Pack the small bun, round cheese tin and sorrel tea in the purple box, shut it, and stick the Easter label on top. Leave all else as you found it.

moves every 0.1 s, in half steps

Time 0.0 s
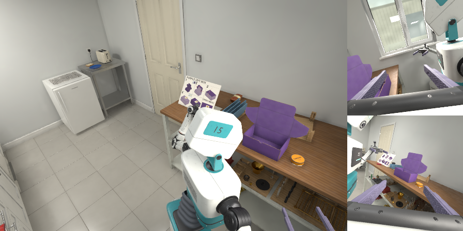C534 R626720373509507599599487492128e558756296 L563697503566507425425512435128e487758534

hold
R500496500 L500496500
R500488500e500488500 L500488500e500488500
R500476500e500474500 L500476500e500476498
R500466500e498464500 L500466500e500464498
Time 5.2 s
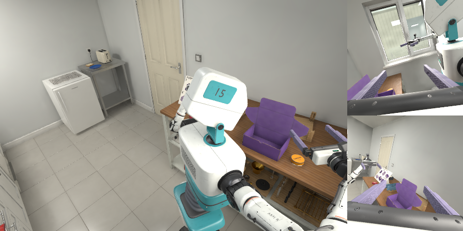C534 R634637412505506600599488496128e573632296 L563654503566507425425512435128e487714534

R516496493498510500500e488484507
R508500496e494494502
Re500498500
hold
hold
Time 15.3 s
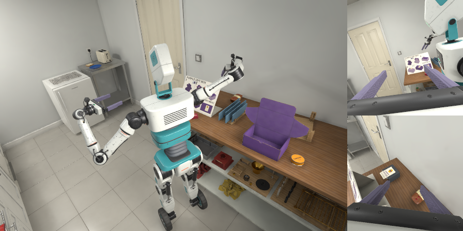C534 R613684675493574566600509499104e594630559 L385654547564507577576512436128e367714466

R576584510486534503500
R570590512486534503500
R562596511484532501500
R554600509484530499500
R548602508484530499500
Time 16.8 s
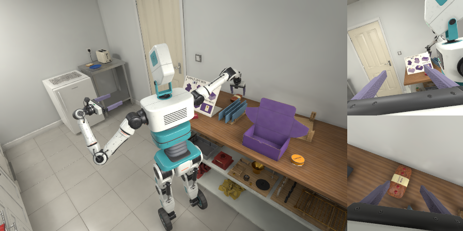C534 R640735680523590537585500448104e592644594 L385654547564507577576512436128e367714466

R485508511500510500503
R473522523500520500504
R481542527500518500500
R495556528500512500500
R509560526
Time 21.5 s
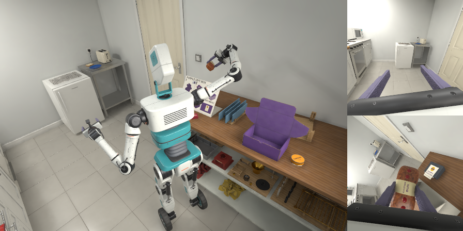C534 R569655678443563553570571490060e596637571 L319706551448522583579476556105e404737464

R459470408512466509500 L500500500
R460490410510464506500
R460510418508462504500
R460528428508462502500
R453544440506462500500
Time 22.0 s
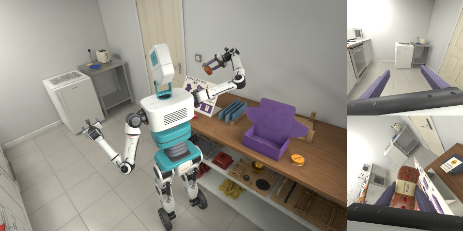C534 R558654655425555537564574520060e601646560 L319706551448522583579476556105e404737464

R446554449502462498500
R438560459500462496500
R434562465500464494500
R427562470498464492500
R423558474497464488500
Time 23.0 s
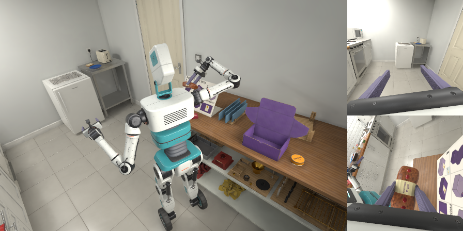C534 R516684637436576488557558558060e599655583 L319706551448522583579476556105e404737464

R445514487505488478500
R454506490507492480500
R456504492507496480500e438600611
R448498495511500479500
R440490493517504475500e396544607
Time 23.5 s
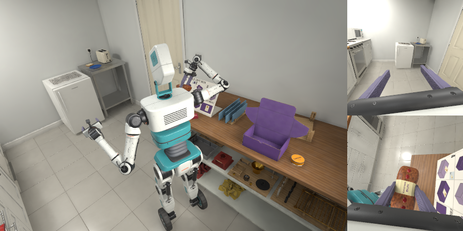C534 R502685635454588492565540565060e585676611 L319706551448523583579476556105e404737464

R438482491521508473500e404492585
R440474491523512477500e417458564
R440466489527516483500e430444547 Le502498500
R443460487529518489500e438434533
R447454485528520495500e445432523
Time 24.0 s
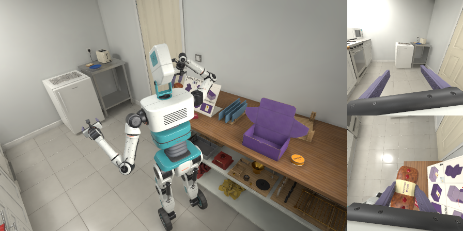C534 R486677632472594520579511561060e562666628 L319706551448523583579476556105e404737464

R449452483530520502500e449430513
R449452483530520504500e448422505
R455456484526518503500e452426500
R472472491516512503500e472454497
hold
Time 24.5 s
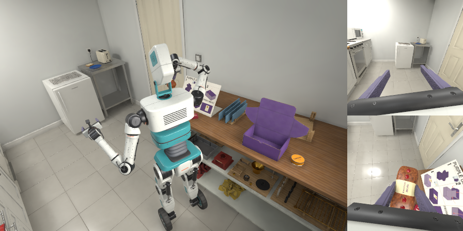C534 R476667629476586544587499549060e549648629 L319706551448523583579476556105e404737464

R502498500
hold
hold
hold
B496500504
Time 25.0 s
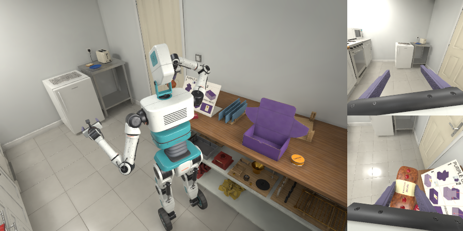C534 R476667629475587544587500549060e549648629 L319706551448523583579476556105e404737464

B485500514
B470499529
R500496492 L502496492 B457498542
L502496492500498500500 B448498551
B444498554
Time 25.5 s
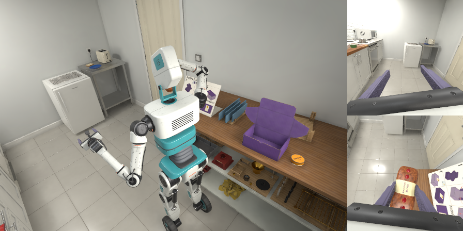C534 R472668613470587540581500559060e545648622 L326706516438523575571476566105e420737440

R500498500 L500500498 B446497553
B453498546
B465499535
L498502506 B479499521
R498500504 B492499506
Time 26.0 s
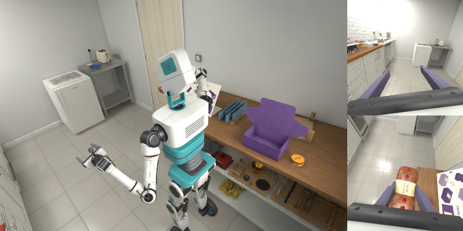C534 R470667590464586536571500571060e541648612 L341706472427523565560476576105e446737413

B493500492
L498500504 B483501481
L502498498 B469501472
R508494492 L506496496 B457501464
B449502456
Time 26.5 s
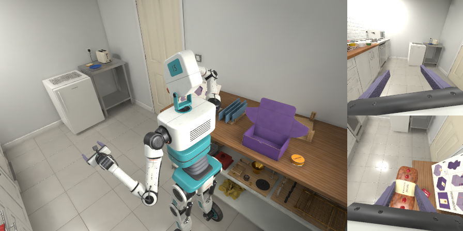C534 R487667585468587538576500565060e559648599 L348706478433523570566476571105e448737409

R504498500 L502500500500502500500 B442503449
L500500500 B438503445
B436503443
B435503443
B437503444
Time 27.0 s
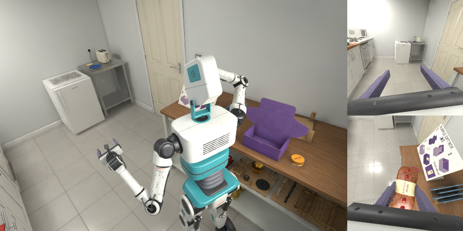C534 R534667557477587544589500546060e603648560 L374706485451523584581476553105e455737396

B441503447
B447503452
B454502459
L498502500 B463501467
R498500502 B474501476
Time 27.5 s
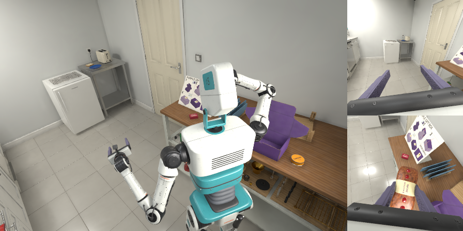C534 R562667532484586548595500531060e633648520 L393705486465523591589476540105e458737385

L498502500 B485501486
R496500504 L496502500 B495500494
B500499494
B501500486
B500500476
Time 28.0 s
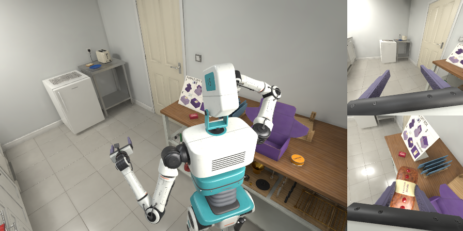C534 R566667530486587548596500528060e638648513 L395706489469523592590476537105e458737385

L502500500 B499500466
L502500502 B499500458
B499500451
B499500444
R502498498 L500500500 B499500438
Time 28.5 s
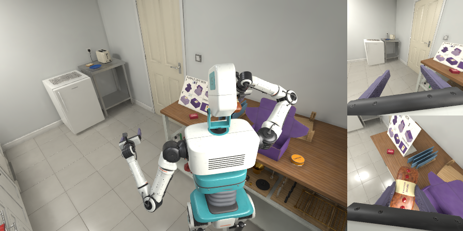C534 R587667523495587550600500509060e652648496 L412706517487523596595476519105e453737400

B499500432
B499500427
L500500500 B500500424
B500500422
L502500500 B499500420
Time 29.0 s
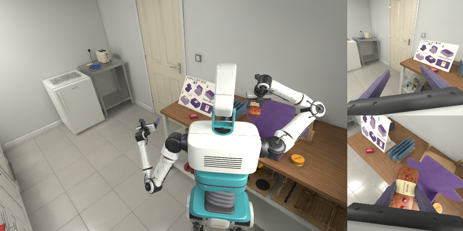C534 R615667507510587549598500480060e669648463 L445706551515523596597476491105e451737427

B499500419
L500498498 B499500420
B499500422
B499500424
B499500427
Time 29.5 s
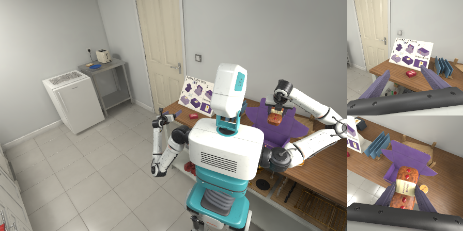C534 R636667485523586545589500454060e676648423 L484706573540523589591476465105e458737454

B500500432
B500500438
B499500444
L498500500 B499500450
B500500458
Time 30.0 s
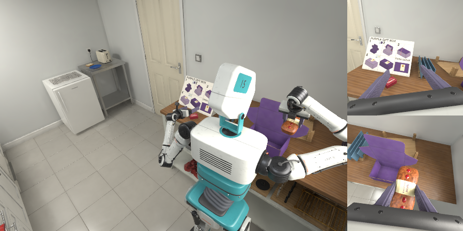C534 R648667462532586538576500435060e674648393 L521706582559523577580476445105e468737473

L498500500 B500500466
R500500502 L498502500 B500500475
B500500483
R498498502 L496500500
hold
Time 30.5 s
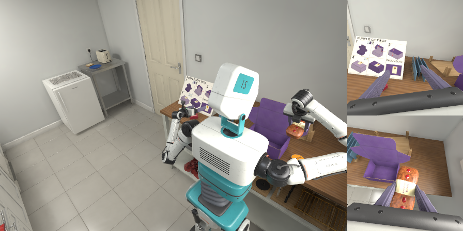C534 R651667453535587535570500429060e671648382 L534706584566523572575476439105e473737479

hold
hold
hold
L497518518490490507500
L494536536479480513500
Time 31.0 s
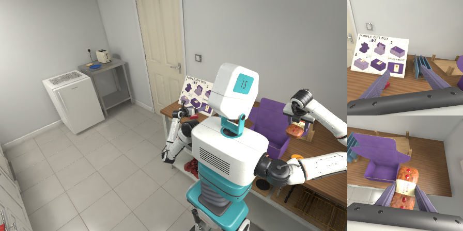C534 R651667453536587535570500429060e671648383 L534707585563527573578476442105e472737481

L494540544475474515500
L492538544475474517500
L492538544477474517500
L492538542477474517500
L490538540475476517500
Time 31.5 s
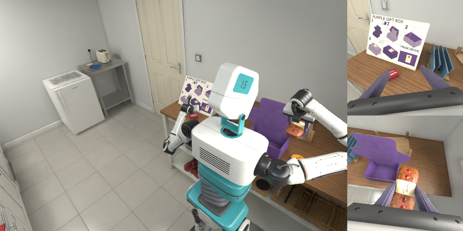C534 R651667453536586535570500429060e671648383 L532719598536554576593479470105e474733498

L490538540475476517500
L492538538477474517500
L492538536477474517500e513458569
L492538532475476515500e499442568
L491538530475476515500e495430568
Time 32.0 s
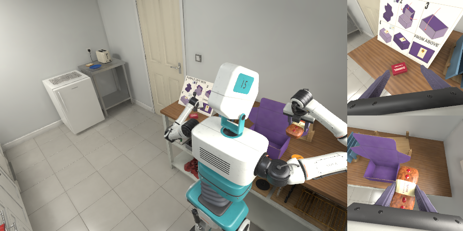C534 R651667453536586535570500429060e671648383 L529730608509574567600491497105e477721518

L489540527477476515500e503432564
L489538523479478515500e513442555
L493524514486486509500e512466533
L498506504e505490510
hold
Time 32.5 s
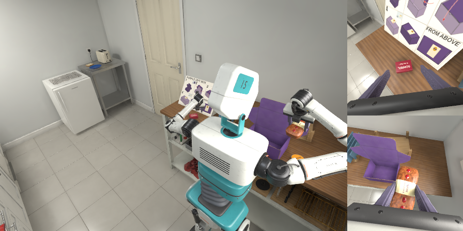C534 R651667453536587535570500429060e671648383 L527736613493582557599500512105e479709529

hold
R500534532e500498504
R503570564498500502500e498490508
R504582574e497488516
R504580574498500502500e502504532
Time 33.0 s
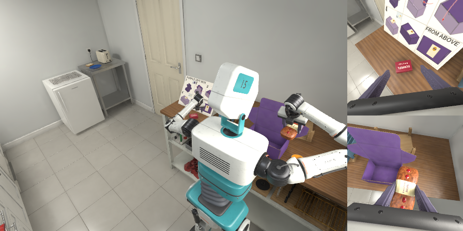C534 R652679464535587534570499429060e671646385 L527736613493582557599500511105e479709529

R502582574500498502500e504522548
R502582574500498502500e503530554
R504580574500500502500
R504582574500500502500
R502582576500498502500
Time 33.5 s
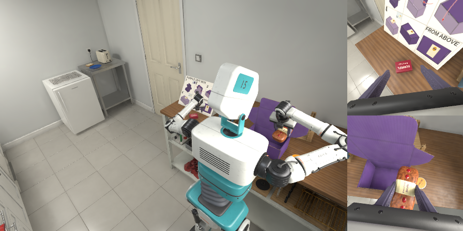C534 R653704486533589532571499429060e671654400 L527736613493582557599500511105e479709529

R502582576500498502500
R502582574500500502500
R503576568500500502500
R502546544
R501514516
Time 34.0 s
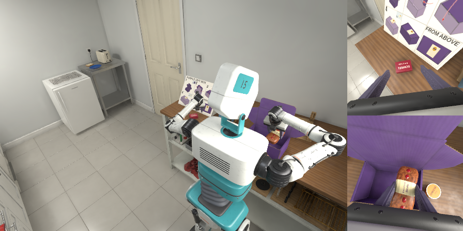C534 R654722502531590531571500430060e668664415 L528736613493582557599500511105e479709529

hold
hold
hold
R508514508500490500500
R513534517500480500500
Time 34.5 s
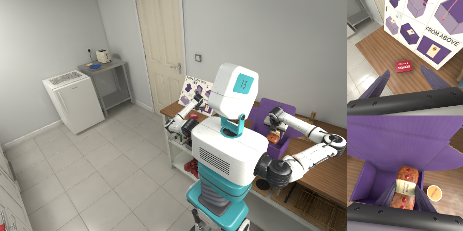C534 R655724503529590533575500433060e669665414 L527736613494582557599500511105e479709529

R509562512500486500500
R502584504e502536500
R498594500e498540504
R500588500e498540502 L498506502
R500572498 L493534514502496500500e488492499
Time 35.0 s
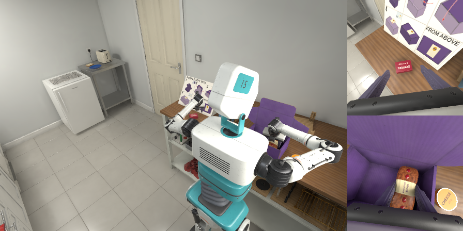C534 R656747504528590534577500436060e669675414 L527737613493582557599500512105e479709529

R500550498 L487564527500494500500e490498497
R498528500 L486572537500496500500e502504498
R498518500 L492566540e506498504
R500510500 L496548532e506496506
R500506498 L497528522
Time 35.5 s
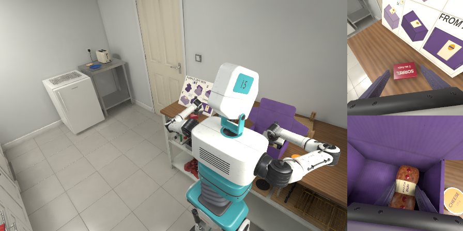C534 R656753505528590534577500436060e668679415 L525754622492582557599500515105e479708530

R500504498 L499514510
hold
hold
R500504500500500500518 L500498500500500500467
hold
hold
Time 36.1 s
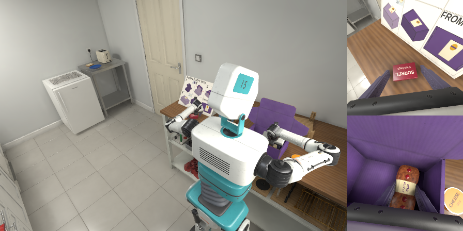C534 R656754504528590534577500436060e668679415 L524755623492582557599500514105e480709530

hold
hold
hold
hold
hold
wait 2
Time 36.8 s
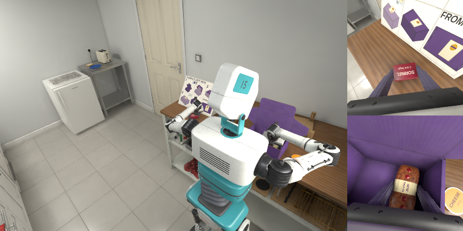C534 R656754504528590534577500437078e668680415 L524755623492582557599500514074e480709530

R496464496 L512474493500506500500
R492428492 L525448481500512500500
R489406487 L544436466500518500500
R487402483 L561442451500522500500
R493402478498502502500 L573450444500524500500
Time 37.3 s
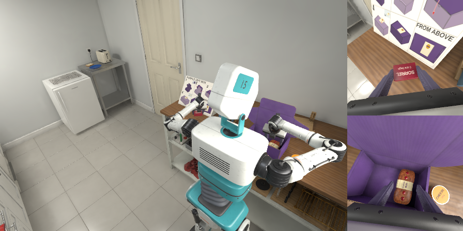C534 R653733501528590534577500436078e670671412 L536741614500582558600500499074e478705531

R508410468498504502511 L575458440500522500500
R529434445498504502500e515460445 L577464438498520500500
R548464422498504502521 L579466438498518500500
R558486413498504502500 L579470436500518500500
R562502413498504502521 L579472436500518500500e533496516
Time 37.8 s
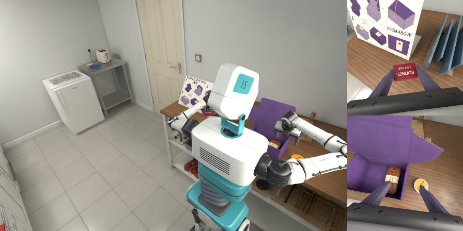C534 R664720483528590532575501434108e674663395 L557732597511581557598500481074e485707533

R564518419498504500500 L579476436500518500500e533484522
R564536425496504500500 L581478434498516498500e539482522
R555562451496506502500 L581480434498516498500e543480522
R539576480498506502500 L579480434500516500500e545474524
R520554495 L579486434498516500500e551476523
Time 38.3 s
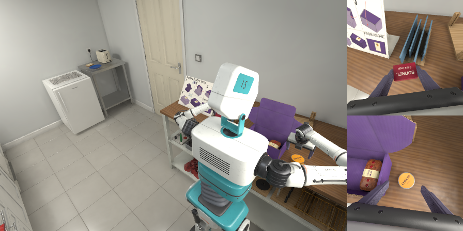C534 R678734469528591529572500431109e674669376 L579726579519581555594501466074e496701540

L579486436498516500500e555474521
L582486432498516498500e559474517
L582488432500516498500e565476513
L582492432500516500500e566474511
L580492432498516500500e566476507
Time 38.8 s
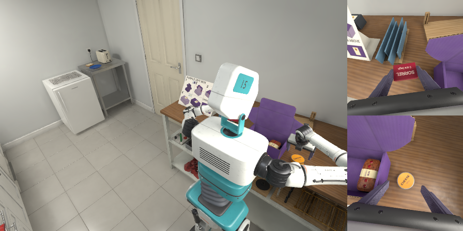C534 R678735469528591529572500430109e674670376 L601723560527582551588501453074e513694544

R500500500 L580492432498516500500e572476502
L582496432500518500500e570478498
L582500432500518498500e571488490
L582502432498518498500
L582504432498518500500
